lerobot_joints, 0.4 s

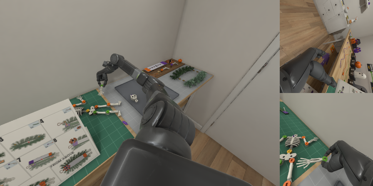R joints 32 62 -6 65 86 -73 -12, 493 -545 95, 1 37 -93, 100 -2 0, 8, tips 16 29 124, 16 59 125, 7 45 63, -10 43 56, -22 42 51. L joints -19 33 38 111 21 -44 137, 404 608 103, 100 0 -6, 3 -82 57, 96, tips 15 12 123, 21 -106 124, 4 -106 125, -13 -107 122, -28 -104 102. Torso joints 318. Base. Head -69 41. Camera 31 -80 555, 25 -70 -66, -93 -36 2
{"right_j1.pos": 32.5, "right_j2.pos": 62.4, "right_j3.pos": -6.4, "right_j4.pos": 65.2, "right_j5.pos": 85.7, "right_j6.pos": -72.5, "right_j7.pos": -12.3, "right_grip.pos": 8, "right_thumb_x.pos": 15.8, "right_thumb_y.pos": 29.4, "right_thumb_z.pos": 124.0, "right_index_x.pos": 15.9, "right_index_y.pos": 59.4, "right_index_z.pos": 125.5, "right_middle_x.pos": 6.7, "right_middle_y.pos": 44.8, "right_middle_z.pos": 62.8, "right_ring_x.pos": -10.2, "right_ring_y.pos": 42.7, "right_ring_z.pos": 56.0, "right_little_x.pos": -21.9, "right_little_y.pos": 41.7, "right_little_z.pos": 50.9, "left_j1.pos": -18.7, "left_j2.pos": 32.9, "left_j3.pos": 38.0, "left_j4.pos": 110.6, "left_j5.pos": 20.6, "left_j6.pos": -43.8, "left_j7.pos": 137.2, "left_grip.pos": 100, "left_thumb_x.pos": 15.1, "left_thumb_y.pos": 12.0, "left_thumb_z.pos": 123.1, "left_index_x.pos": 21.1, "left_index_y.pos": -105.7, "left_index_z.pos": 124.2, "left_middle_x.pos": 4.0, "left_middle_y.pos": -106.2, "left_middle_z.pos": 125.3, "left_ring_x.pos": -12.5, "left_ring_y.pos": -106.9, "left_ring_z.pos": 121.5, "left_little_x.pos": -28.1, "left_little_y.pos": -104.4, "left_little_z.pos": 102.2, "t1.pos": 317.9, "forward.pos": 0.0, "left.pos": 0.0, "turn_left.pos": 0.0, "pan.pos": -69.2, "tilt.pos": 41.1}

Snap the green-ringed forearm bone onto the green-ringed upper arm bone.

{"right_j1.pos": 44.3, "right_j2.pos": 54.4, "right_j3.pos": -13.6, "right_j4.pos": 61.3, "right_j5.pos": 85.7, "right_j6.pos": -82.4, "right_j7.pos": -24.6, "right_grip.pos": 0, "right_thumb_x.pos": 17.8, "right_thumb_y.pos": 46.5, "right_thumb_z.pos": 119.0, "right_index_x.pos": 18.6, "right_index_y.pos": 42.5, "right_index_z.pos": 119.3, "right_middle_x.pos": 6.7, "right_middle_y.pos": 44.9, "right_middle_z.pos": 62.8, "right_ring_x.pos": -10.6, "right_ring_y.pos": 42.2, "right_ring_z.pos": 55.9, "right_little_x.pos": -21.3, "right_little_y.pos": 40.9, "right_little_z.pos": 51.3, "left_j1.pos": -18.8, "left_j2.pos": 32.9, "left_j3.pos": 38.0, "left_j4.pos": 110.6, "left_j5.pos": 20.7, "left_j6.pos": -43.7, "left_j7.pos": 137.2, "left_grip.pos": 100, "left_thumb_x.pos": 15.0, "left_thumb_y.pos": 11.9, "left_thumb_z.pos": 123.1, "left_index_x.pos": 21.1, "left_index_y.pos": -105.6, "left_index_z.pos": 124.2, "left_middle_x.pos": 4.0, "left_middle_y.pos": -106.2, "left_middle_z.pos": 125.3, "left_ring_x.pos": -12.6, "left_ring_y.pos": -106.9, "left_ring_z.pos": 121.5, "left_little_x.pos": -28.1, "left_little_y.pos": -104.4, "left_little_z.pos": 102.2, "t1.pos": 317.9, "forward.pos": 0.0, "left.pos": 0.0, "turn_left.pos": 0.0, "pan.pos": -69.1, "tilt.pos": 41.1}
